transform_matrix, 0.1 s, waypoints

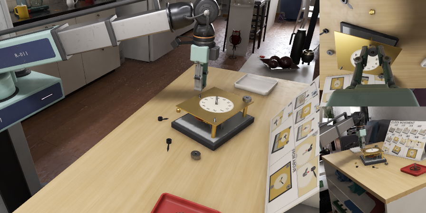R 717 296 124, -1 0 -100, -2 100 0, 24. Base. Camera 996 -443 489, -44 75 -50, 87 50 -1
matrix: -1.000 -0.015 -0.005 0.717 -0.015 1.000 0.002 0.296 0.005 0.003 -1.000 0.124; gripper: 0.024
base: 0.000 0.000 0.000

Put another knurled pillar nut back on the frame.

matrix: -0.984 -0.179 0.000 0.720 -0.179 0.984 0.000 0.288 0.000 0.000 -1.000 0.121; gripper: 0.000
